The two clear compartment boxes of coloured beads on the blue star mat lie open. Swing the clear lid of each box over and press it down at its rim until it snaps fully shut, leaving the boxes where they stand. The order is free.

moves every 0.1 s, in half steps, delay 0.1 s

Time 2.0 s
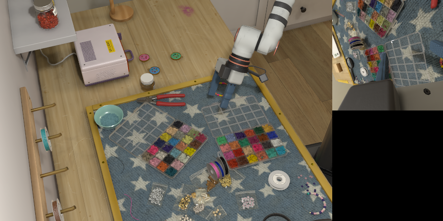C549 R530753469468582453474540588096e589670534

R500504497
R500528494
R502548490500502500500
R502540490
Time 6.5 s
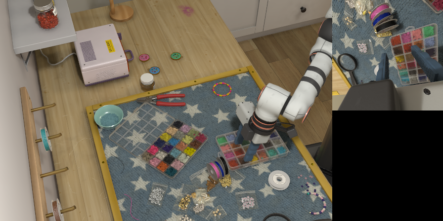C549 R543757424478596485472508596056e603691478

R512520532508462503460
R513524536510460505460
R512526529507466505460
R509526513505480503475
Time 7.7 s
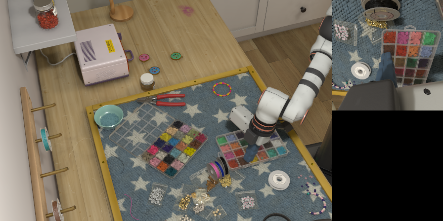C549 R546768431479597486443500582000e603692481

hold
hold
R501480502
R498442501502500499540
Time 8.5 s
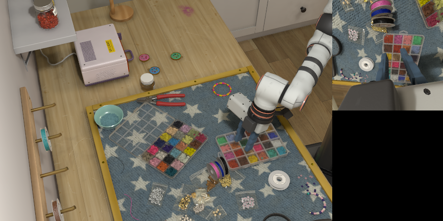C549 R543753432480597485442500581044e602692487

R413454528498484491540
R411458532495484491540
R416452534493488492536
R420444536492490497500
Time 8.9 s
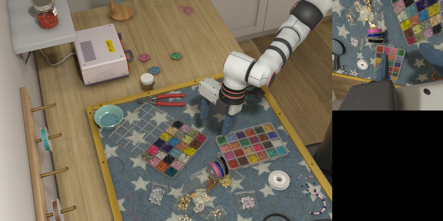C549 R525742438488598481433506574085e583685493

R425438536490492498500
R430436538487496498500
R432432538485498498500
R435428538483498499500
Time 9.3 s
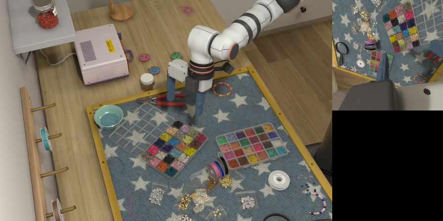C549 R505728447493596471429516568096e565670501

R439424540481498503500
R445422540480500504500
R451420541480500504500
R452418539478500506500
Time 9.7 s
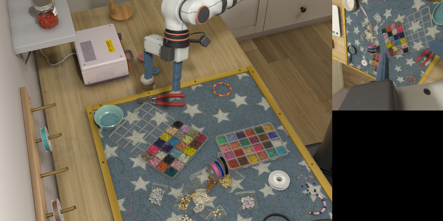C549 R491711456493590457428525564096e558656508

R455416540477502507500
R459414541475502508500
R459414541475502508500
R464420537477502507500
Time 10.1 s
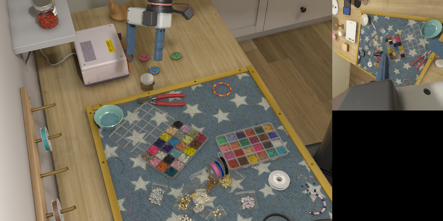C549 R480692466488580442426532560096e554645511

R483452520487502503500
R498486504
hold
R506500498500500500500
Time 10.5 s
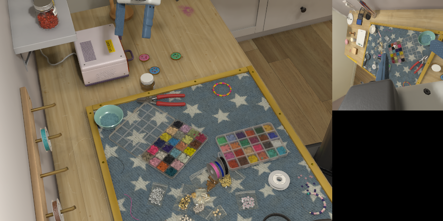C549 R475683470486575435426536557096e553642509

hold
hold
hold
hold
R507500499
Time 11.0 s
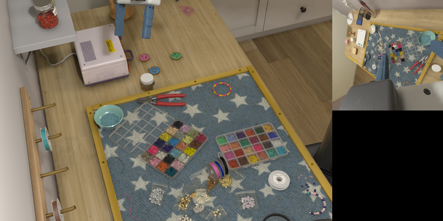C549 R475683470486575435426536557096e553643508

R507506499e499508498
R504514499e500518497
R504524499e500526497
R504532499e499532498
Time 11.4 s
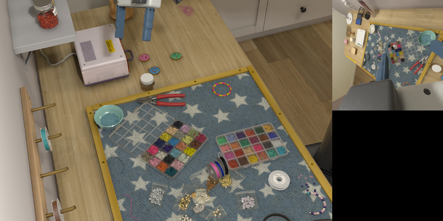C549 R475687470486575435426536557096e553646508

R507538499e500538497
R507544499e500542497
R506546500e499544496
R504544499e499544496
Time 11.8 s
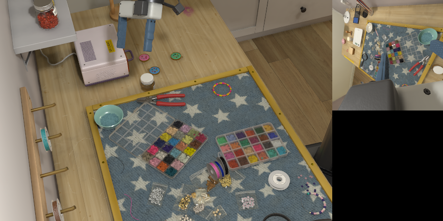C549 R476696470486575435426536557096e553653508

R504540499e500542497
R506540500e500542497
R506540500e500542497
R504540499e500542497
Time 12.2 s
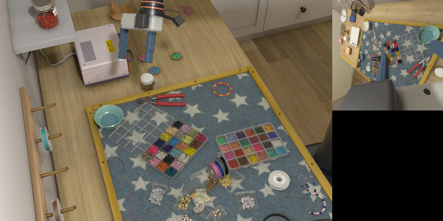C549 R476707470486575435426536557096e553665508

R506538498e499540498
R507538499e499540498
R506538500e499540498
R506538500e500540497
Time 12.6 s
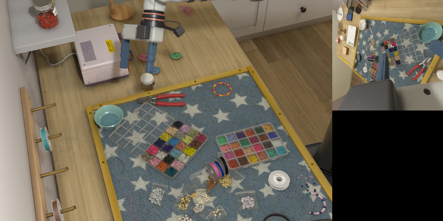C549 R476716469486575435426536557096e553674508

R504538499e500540497
R504536499e499540498
R506538500e499540498
R506536500e499540498
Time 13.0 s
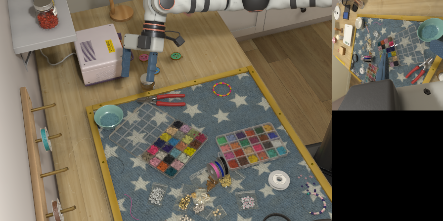C549 R476724469486575435426536557096e553681508

R504542499e500542497
R504540499e500540497
R506538500e499538498
R506536500e499538498
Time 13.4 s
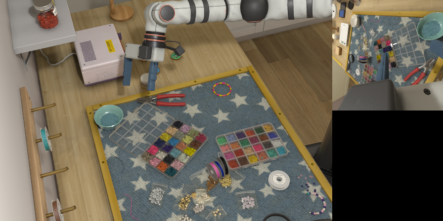C549 R475733469486575435426536557096e553690508

R504536499e499540498
R504538499e499542498
R506542500e499542498
R506538500e500540500
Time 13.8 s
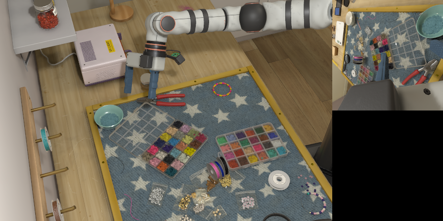C549 R476743470486575435426536557096e553701508

R504538499e499540498
R504538499e500540497
R504534499e500538500
R504526499e500536503
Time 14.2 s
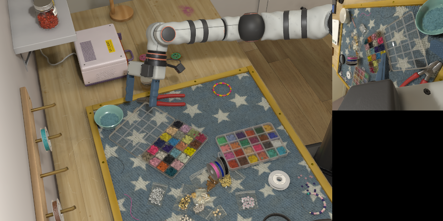C549 R476752470486575435426536557096e553710508

R504516499e500524500
R506506500e497510500
hold
hold
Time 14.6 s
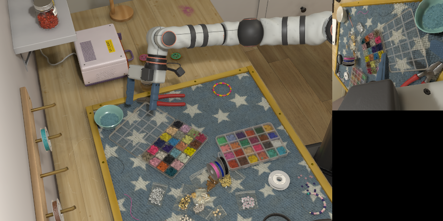C549 R476754470486575435426536557096e553713509

hold
hold
R509526498
R511546498
R509540498500502500500
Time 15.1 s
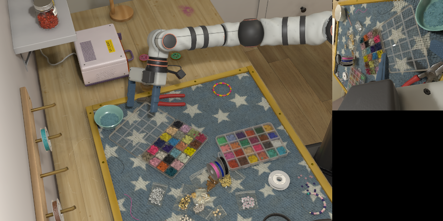C549 R476759469486575435426536557096e553715509

R506524498
R509510498
R513502494
hold
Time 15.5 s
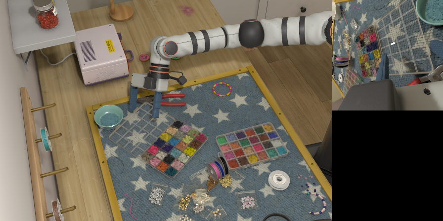C549 R477763469485575435427535558096e554716512

hold
R506500498
hold
hold
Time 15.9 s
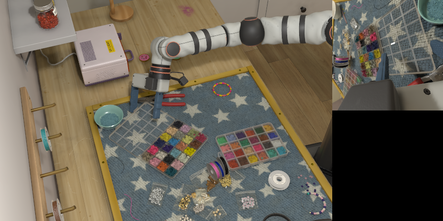C549 R478763469485575436427535558096e555716512

R506488498497500497500
R509476498496498495500
R509466498495498494500
R507458496493500492500
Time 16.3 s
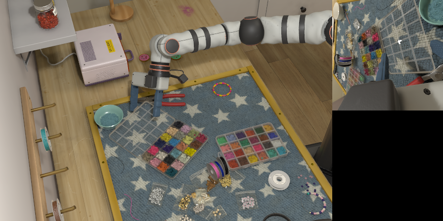C549 R478758468488574434427539557096e554714512

R509452495492500491500
R513448494492500491500
R516448491498498491500
R521448487502496493500
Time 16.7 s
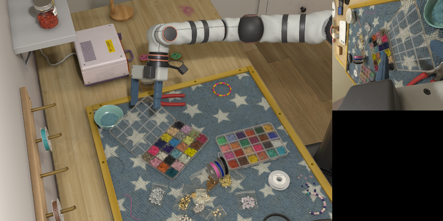C549 R479749467492572431430545555096e553712511

R528452478512494495500
R537460473521490497460
R537472473524490497500
R536484474524490497500
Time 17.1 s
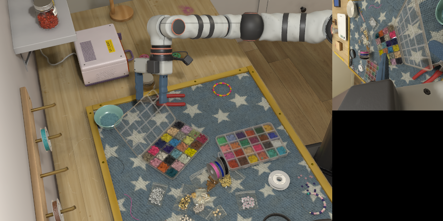C549 R486738462498581441428540557071e552710509

R534498475524490497500
R536510474524492500500
R543520467518494505500
R549528462514496509500
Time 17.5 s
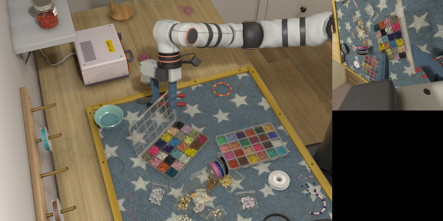C549 R492739457501590455425530559056e552713505

R546532468512498508500
R540534473512498508500
R542542469512498508500
R551550461512498508500
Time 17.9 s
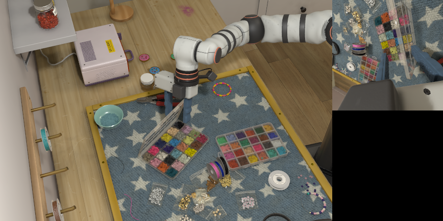C549 R503748449494594466423517561056e555715513

R551550458512498508500
R545542463512500508500
R528524478507500505500
hold
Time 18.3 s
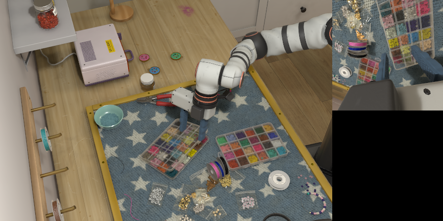C549 R512757441488596474422507562056e558728507

hold
hold
hold
hold
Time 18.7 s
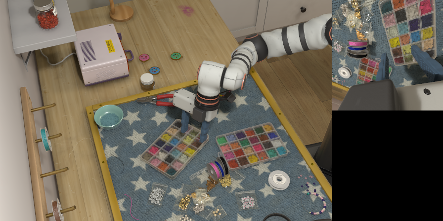C549 R512757442489596474422508562056e558728507

hold
hold
hold
R481508493494496511460
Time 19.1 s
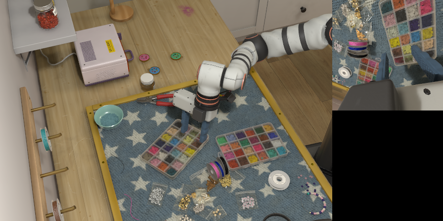C549 R512757442489596474422508562056e558728507

R461516489487494522460
R454518490484494524460
R458520489483494523460
R477522489488496516481
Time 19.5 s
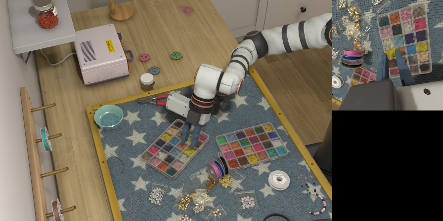C549 R503762439476589463418502557016e559727512

R492524491494498508500
R500522494
R502520499
R503516500
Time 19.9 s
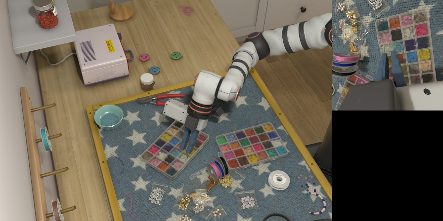C549 R502767438473588460417500556000e561730511

R503516500
R503520500
R501520502502500499500
R501516502
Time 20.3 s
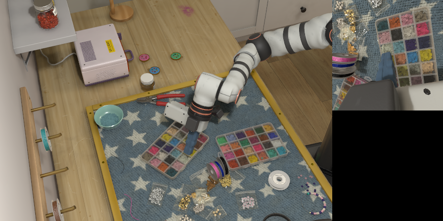C549 R502768438472587459417500556000e561731511

hold
hold
R503482500
R504448499503500497540
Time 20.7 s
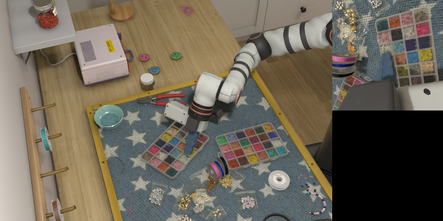C549 R502766438472587460417500556000e561730512

R515420492500500500540
R528412489500500500540
R535416488502500499540
R532424488500498500540
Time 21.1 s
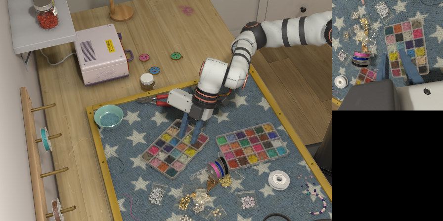C549 R507748436472587460418500557040e557720514

R519454491500498500540
R507484496500500500540
R502498499499500498536
R502500499
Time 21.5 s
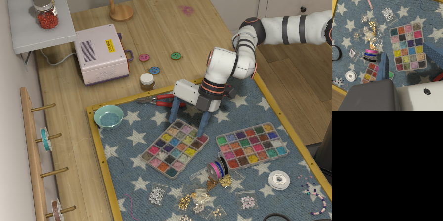C549 R509743435472587460417500556096e556716514

hold
hold
hold
hold
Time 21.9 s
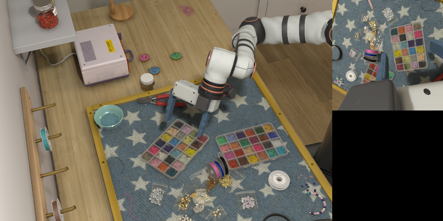C549 R509743435473587460417500556096e556717514

hold
hold
hold
hold
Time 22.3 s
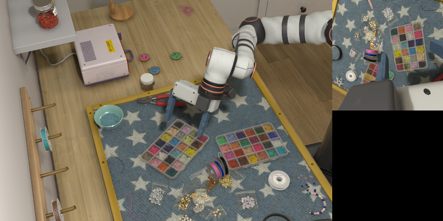C549 R509743435473587460417500556096e556717514

hold
